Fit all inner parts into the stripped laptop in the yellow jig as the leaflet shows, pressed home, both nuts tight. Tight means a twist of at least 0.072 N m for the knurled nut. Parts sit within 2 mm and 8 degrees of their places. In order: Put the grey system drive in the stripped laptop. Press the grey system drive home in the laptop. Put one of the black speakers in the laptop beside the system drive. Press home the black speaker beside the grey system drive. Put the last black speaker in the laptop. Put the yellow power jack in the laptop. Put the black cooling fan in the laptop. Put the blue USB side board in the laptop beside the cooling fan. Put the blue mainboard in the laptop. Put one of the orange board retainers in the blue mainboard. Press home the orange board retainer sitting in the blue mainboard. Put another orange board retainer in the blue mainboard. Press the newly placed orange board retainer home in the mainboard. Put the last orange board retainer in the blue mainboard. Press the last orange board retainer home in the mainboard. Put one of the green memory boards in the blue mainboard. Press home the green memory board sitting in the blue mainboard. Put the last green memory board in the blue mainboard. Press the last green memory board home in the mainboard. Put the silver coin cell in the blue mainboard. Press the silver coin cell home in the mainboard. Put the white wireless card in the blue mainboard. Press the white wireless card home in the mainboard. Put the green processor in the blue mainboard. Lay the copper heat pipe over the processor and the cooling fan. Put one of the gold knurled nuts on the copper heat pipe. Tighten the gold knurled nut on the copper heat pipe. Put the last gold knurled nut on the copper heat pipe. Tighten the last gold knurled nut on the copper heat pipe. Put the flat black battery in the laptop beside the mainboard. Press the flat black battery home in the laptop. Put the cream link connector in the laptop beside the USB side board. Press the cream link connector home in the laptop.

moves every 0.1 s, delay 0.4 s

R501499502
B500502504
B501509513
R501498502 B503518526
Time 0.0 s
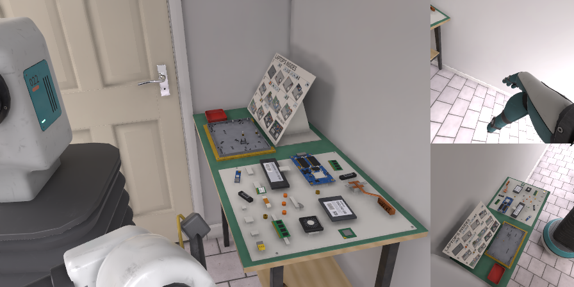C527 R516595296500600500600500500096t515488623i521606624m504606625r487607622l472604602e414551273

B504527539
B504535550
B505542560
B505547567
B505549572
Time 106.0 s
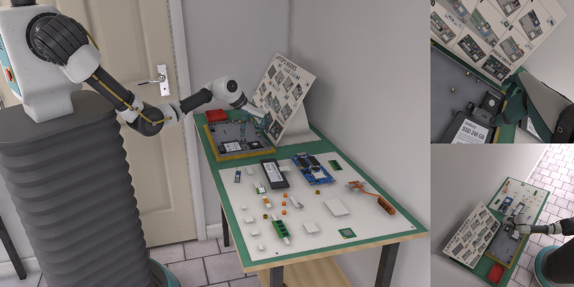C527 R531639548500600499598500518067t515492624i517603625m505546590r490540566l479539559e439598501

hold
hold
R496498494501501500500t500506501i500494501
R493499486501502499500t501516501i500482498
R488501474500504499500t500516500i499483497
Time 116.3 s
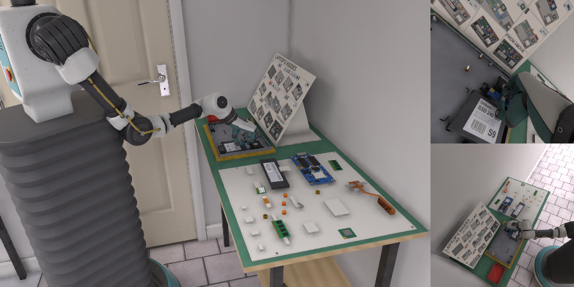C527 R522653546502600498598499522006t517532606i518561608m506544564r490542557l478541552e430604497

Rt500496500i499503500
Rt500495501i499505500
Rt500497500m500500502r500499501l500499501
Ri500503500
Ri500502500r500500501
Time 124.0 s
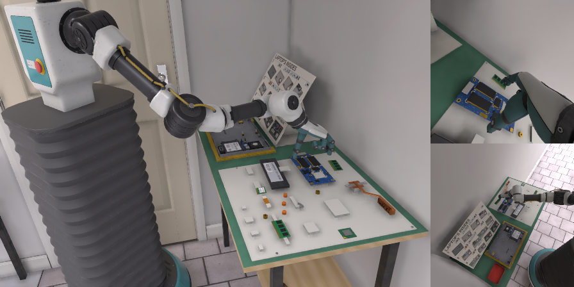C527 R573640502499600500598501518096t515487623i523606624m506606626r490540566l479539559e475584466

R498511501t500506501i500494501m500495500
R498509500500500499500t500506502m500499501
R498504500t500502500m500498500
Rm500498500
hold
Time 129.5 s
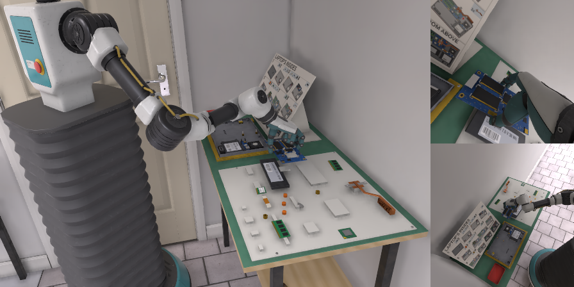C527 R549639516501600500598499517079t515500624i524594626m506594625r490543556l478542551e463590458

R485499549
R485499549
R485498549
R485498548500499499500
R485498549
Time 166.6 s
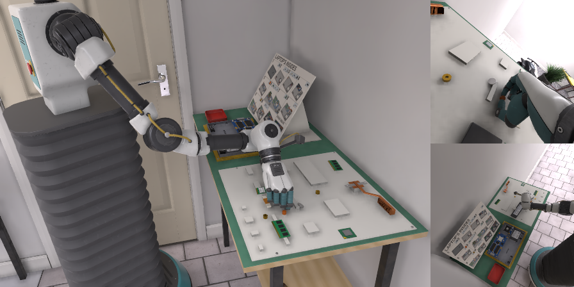C527 R542658456502600493518493402002t517534605i518558607m507543572r490540564l479539558e458599470

hold
hold
R498494500
R498487501
R499475503500499500500
R498469509500498500500
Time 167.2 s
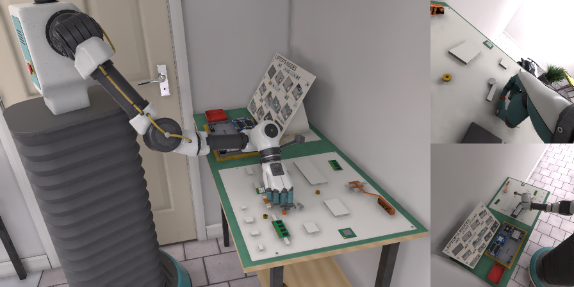C527 R542658456502600493518493402001t517535605i518558607m507544569r490541561l479540555e458599470

R497471521500495500500
R496479535501492500500
R495489548502489500500
R495495557502487500500
R495498561501486501500
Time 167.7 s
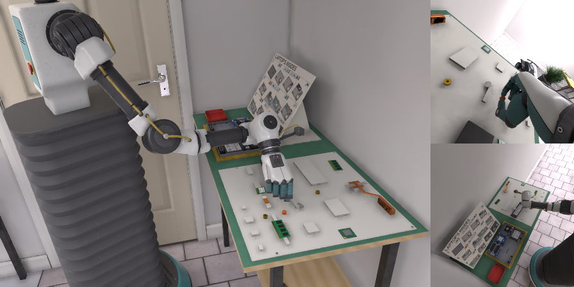C527 R542648458502600493520493402002t517534606i518558607m507544569r490541561l479540555e456599468

R495499560501487501500
R495499560502487500500
R494499560502486501500
R495498555502487501500
R495499549501489500500
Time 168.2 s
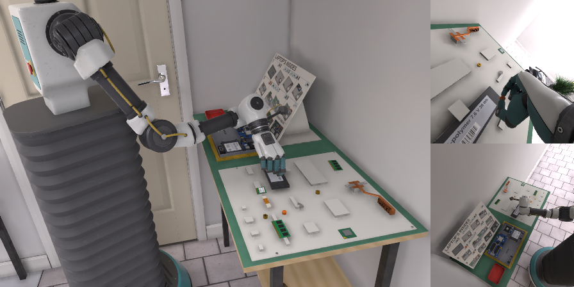C527 R539644486502600496541496409002t517534606i518558607m507544569r490541561l479540555e451603485

R496499541501491500500
R497498531501493500500
R498498521501495500500
R497499513501497500500
R498498506
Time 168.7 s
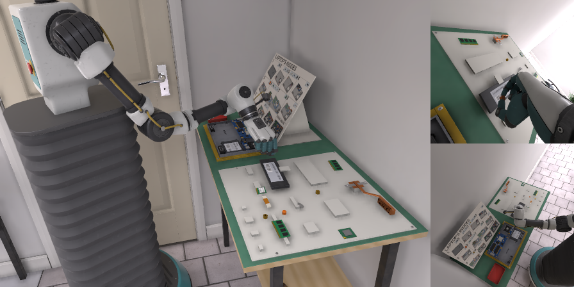C527 R535644515501600499561499421002t517534606i518558607m507544569r490541561l479540555e447602502

hold
hold
hold
B501503504
B505510516
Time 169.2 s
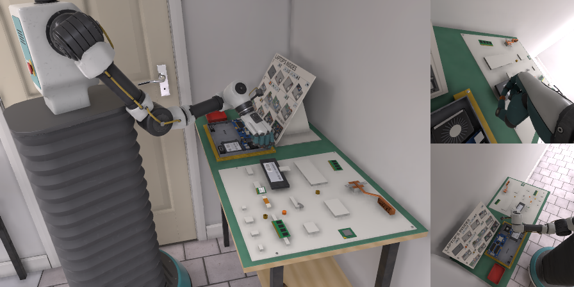C527 R535644524500600500566500425002t517534606i518558607m507544569r490541561l479540555e446601506

B509521533
B513531549
B515537559
B517542565
B517541564
B515537559
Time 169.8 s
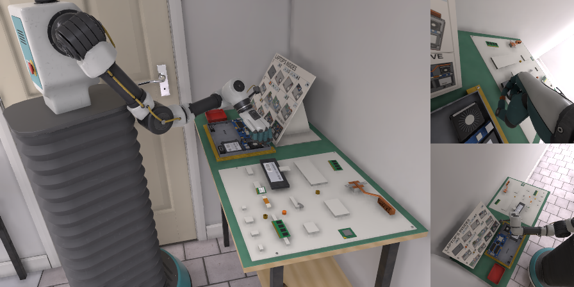C527 R532644539500600501571500429002t517534606i518558607m507544569r490541561l479540555e444601520

B512529547
Rt500502499i500498500 B508521533
B504509516
hold
hold
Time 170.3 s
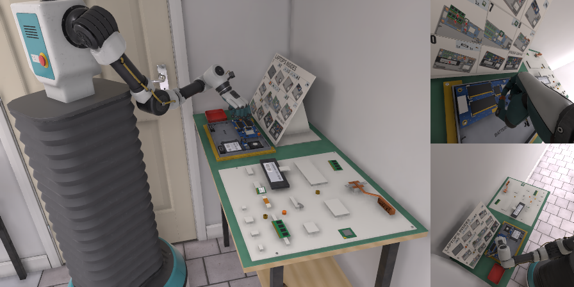C527 R516644596501600500585500447002t517534606i518558607m507544569r490541561l479540555e435601554

hold
hold
hold
hold
hold
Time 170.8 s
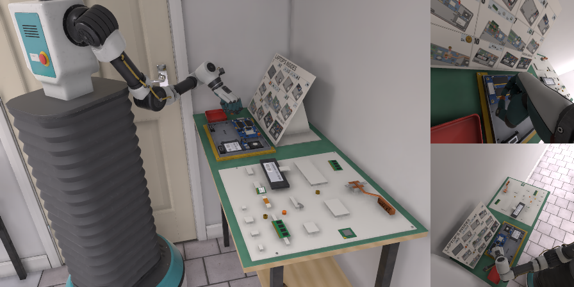C527 R512644604500600500587500451002t517535605i518558608m507544569r490541561l479540555e434601558

hold
hold
hold
hold
hold
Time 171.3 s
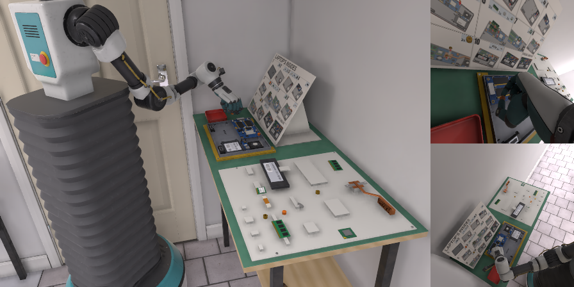C527 R512644605500600500587500451002t517535605i518558608m507544569r490541561l479540555e434601558

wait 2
R498502501499500499500
R498506502499500498500
R498510503498500497500
R497513503497500496500
R497511503
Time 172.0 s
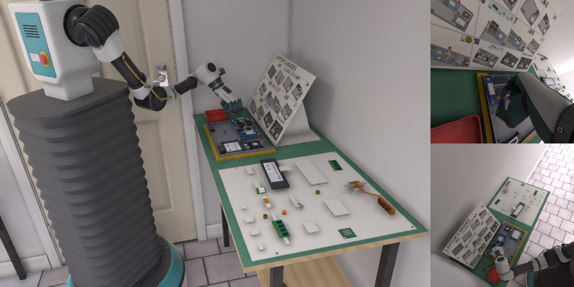C527 R512644605501600500587500451002t517535605i518558608m507544569r490541561l479540555e434601559

R498506502499500498500
R499501501
hold
Ri501497499
hold
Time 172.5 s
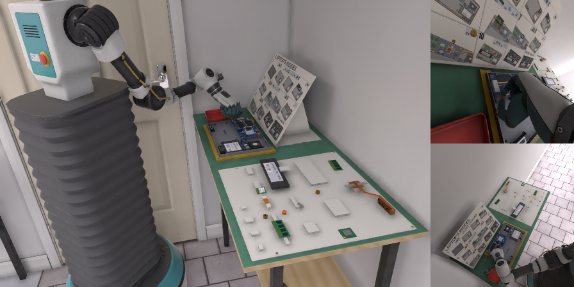C527 R511650606505600497587494451002t517535605i518558608m507544569r490541561l479540555e432600560

hold
hold
hold
R500499499499499499500
R501500499
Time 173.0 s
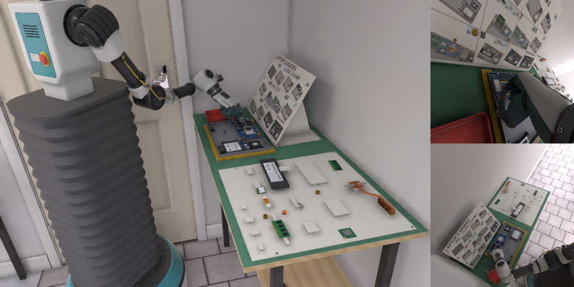C527 R511651606506600496587493451001t517535606i519558608m507544569r490541561l479540555e432600560

R500500498
R500499499
hold
R499499500
R499499501
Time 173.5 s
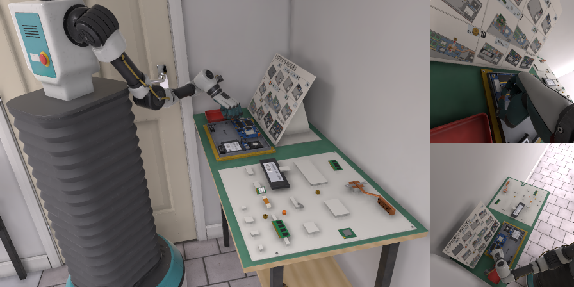C527 R512651606507600496587492452001t517535606i519558608m507544569r490541561l479540555e432600560

R499499501
hold
R498499500
hold
R497499499
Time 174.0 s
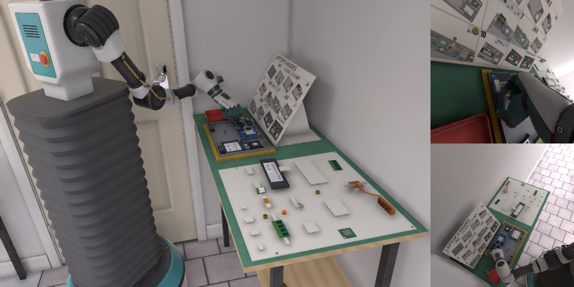C527 R512652606507600496587492452001t517535606i519558608m507544569r490541561l479540555e433600560

hold
R499498499
hold
R500498500
hold
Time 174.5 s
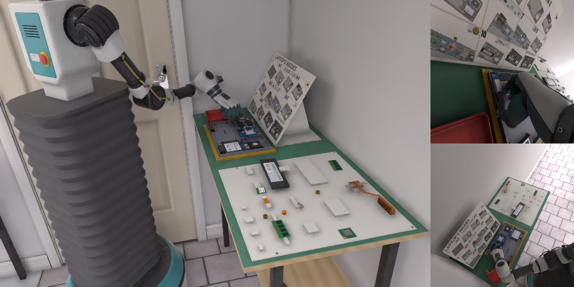C527 R511652606507600496587492452001t517535606i519558608m507544569r490541561l479540555e432600560

hold
R499499500
hold
hold
hold
hold
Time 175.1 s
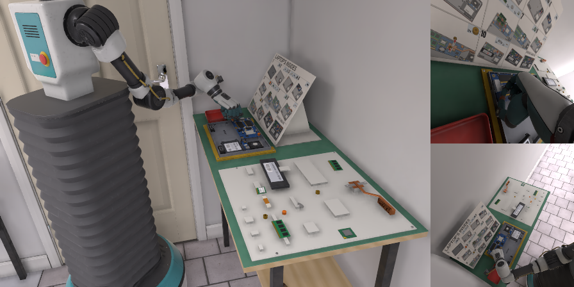C527 R512652606507600496587492452001t517535606i519557608m507544569r490541561l479540555e432600560

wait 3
Rt500501500
Ri500499500
Rt500499500i500501500
Rt500497500i500504500
Rt500496501
R499499500t500497500
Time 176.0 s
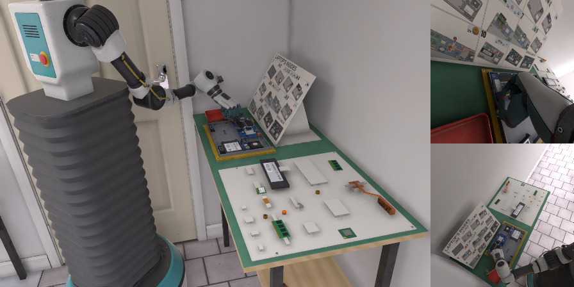C527 R512652606507600496587492452002t517534606i519557608m507544569r490541561l479540555e432600560

Rt500500499
Rt500501499i499503501
hold
hold
hold
Ri500502501
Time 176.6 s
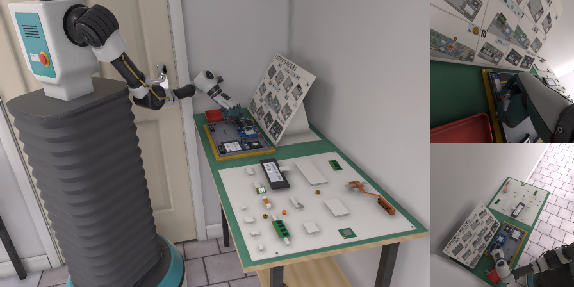C527 R512652606507600496587492452006t517531605i518561608m507544569r490541561l479540555e432600560

hold
Ri500503501
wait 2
R499496500i500502502
R499492500
R499490500i500500501
R499491500501500501500t500504501i500493499m499499506r500499505l500499505
R498494500503500504500
R498497499505500506500l500499504
R499500499t500502500
R499502499501500502500i500499499
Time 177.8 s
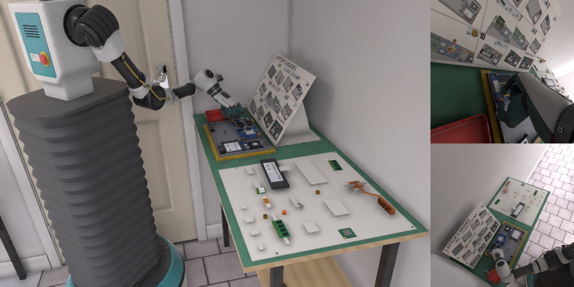C527 R512650606507600496587492452007t517532606i518563610m507544569r490541561l479540555e432600560

R498504500t500502500
R498504500t500498500i500498499
R498505500t500500499i500497499m500501498r500500498l500500498
R498507500t500499500i500499500m500501500r499500500l501500500
R497511499t500501500i500498500m500500498r500500499l500500498
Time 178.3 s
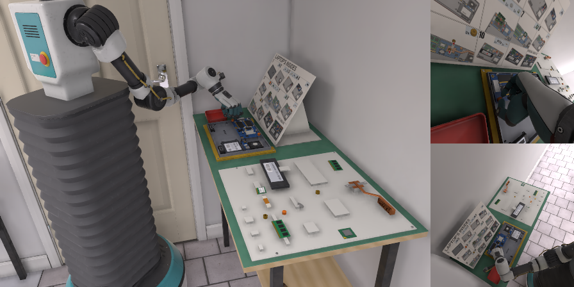C527 R511650606500600500588500452000t517536606i518557608m506543574r490540566l479539560e434601559

R496513499m500500498r500501498l500500498
R496516499m500500497r500500497
R496519499m500500497r500500497l500501498
R495520499
R494521498
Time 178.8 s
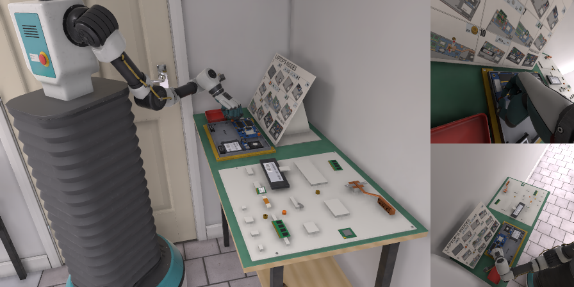C527 R512652606501600501588500452000t517537604i519556606m506543573r490540565l479539558e434600559

R495521498
R495521498m500501499r500501499l501500499
hold
hold
R495514498i500501503
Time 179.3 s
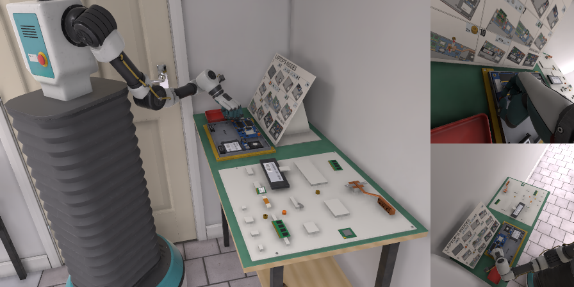C527 R512653606502600502588499452000t516537602i519556604m506543569r490540562l478540556e434600559

R495505498
R495491497
R497478494i499501502
R505474483t501498501i499502501m500499501r500500501l500500501
R512481470t501495501i499505501m500500502r500500502l500499502
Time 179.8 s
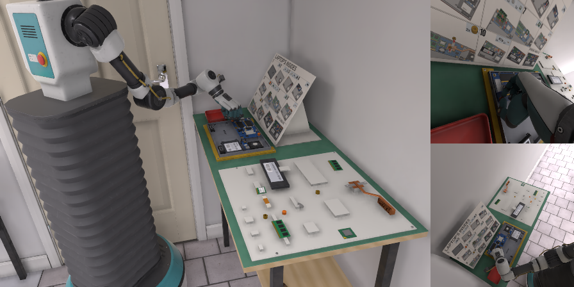C527 R512652606501600502588500452000t516538602i519556604m506544568r490541561l479540555e434600559

R519491455t500493502i499507501m500501503l500499504
R525496445t500495501m500501503r500500502l500499503
R528498439r500500502
R528498439500501500500m500500502l500500501
R527498441r499500502
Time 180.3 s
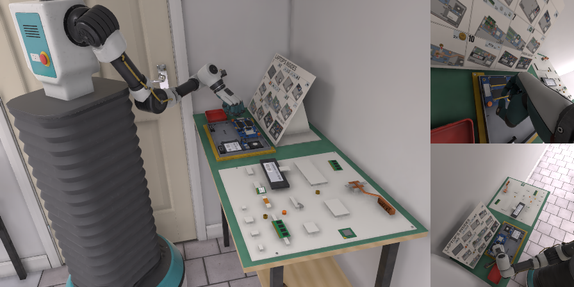C527 R515644597500600501588500452002t518534606i518559607m506544570r490541562l479540556e437604549

R525498446
R520498455m500499501
R516498465r500499501
R510498477m500499501
R505498487
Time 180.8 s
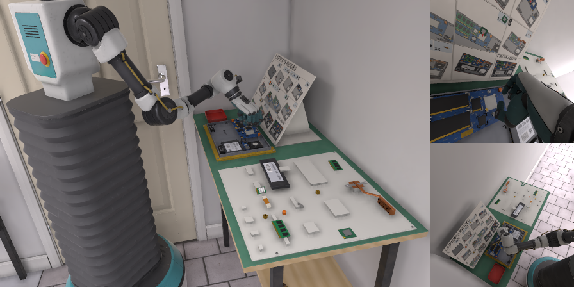C527 R533644563499600501587501451009t518531607i518564608m506545573r490541565l478539559e450603522

R502499495
hold
R499499500
hold
R499498500 B500500499
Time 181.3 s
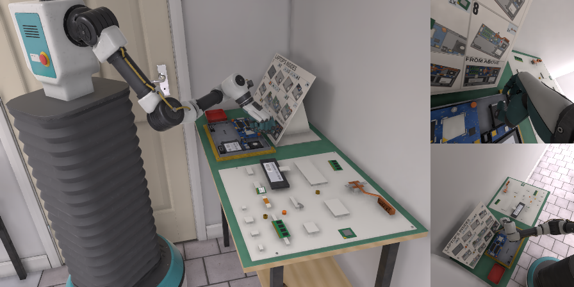C527 R539644551500600501587501451008t518531607i518564608m506543574r490540566l478539559e454600511

B497497491
B491492475
B484488458
B479484445
B476482437
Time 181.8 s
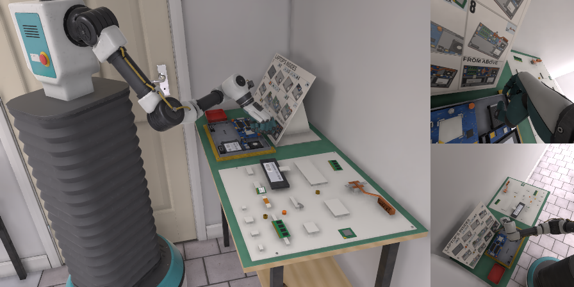C527 R539644549500600500587500450008t518531607i518564608m506543574r490540566l478539559e454600510

B476481435
B477482438
B480485447
B486489460
B492494477
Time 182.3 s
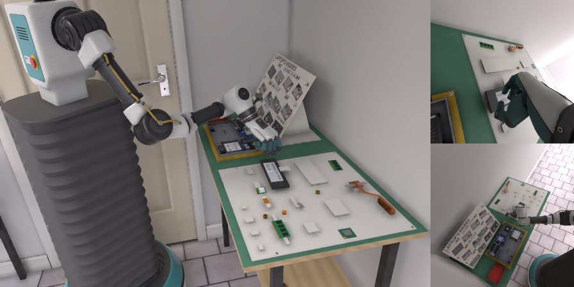C527 R536644500500600501575501434008t518531607i518564608m506543574r490540566l478539559e445600479

hold
hold
hold
hold
hold
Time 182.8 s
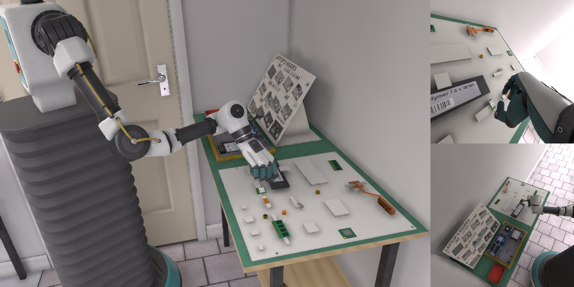C527 R529644472500600501566501425008t518531607i518564608m506543574r490540566l478539559e436600463

hold
hold
hold
hold
hold
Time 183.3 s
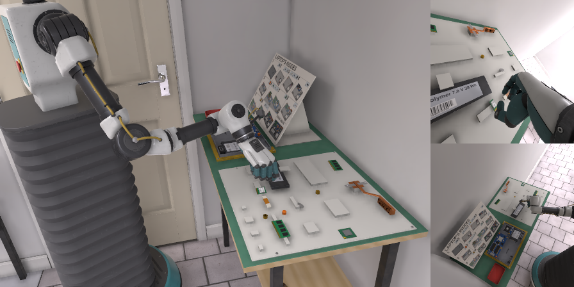C527 R530644473500600501566501425008t518531607i518564608m506543574r490540566l478539559e437600463

hold
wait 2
R502498494
R505498486499500499500
R509498473498500498500
R514498462498501498500
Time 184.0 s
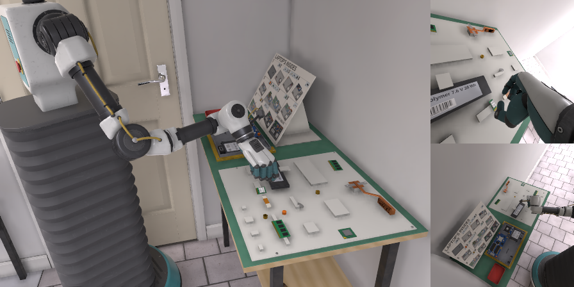C527 R529644473500600501566501425008t518531607i518564608m506543574r490540566l478539559e437600463

R516498455497501498500
R516499455497501498500
R512505465498500498500
R508509476498500498500
R503511488
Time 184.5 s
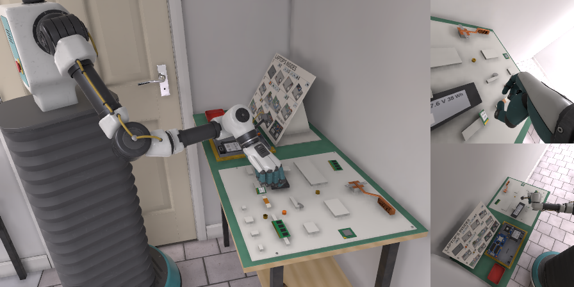C527 R535644460502600498565497424008t518531607i518564608m506543574r490540566l478539559e440594455

R501509497
R500505501
hold
hold
hold
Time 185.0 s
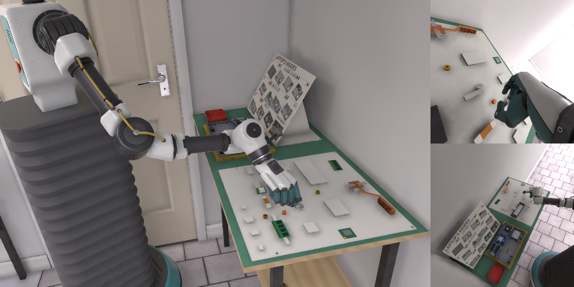C527 R541649445504600495565494424008t518531607i518564608m506543574r490540566l478539559e442592454

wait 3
R498504501
R498510501
R499513501
R499512501
R499511501
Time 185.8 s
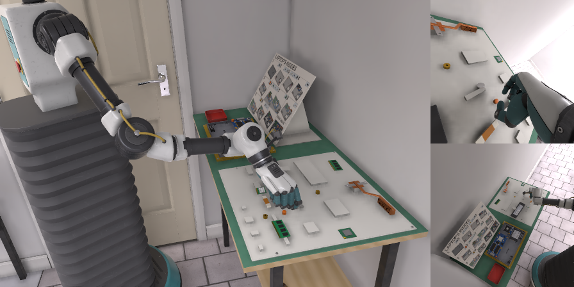C527 R541650445505600495565493424008t518531607i518564608m506543574r490540566l478539559e442593455

R499508500
hold
hold
Rt500499501
hold
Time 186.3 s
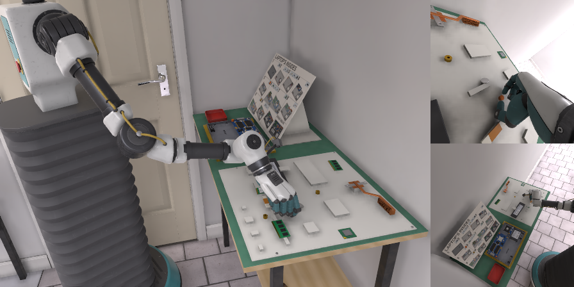C527 R541657446505600495565493424008t518531606i518564608m506543574r490540566l478539559e443594459

Rt500504501i501495500
hold
Ri501495500
Ri500495500
Rt500497500i500499499
Rt500499500i500498499m500500498r500501498l501500499
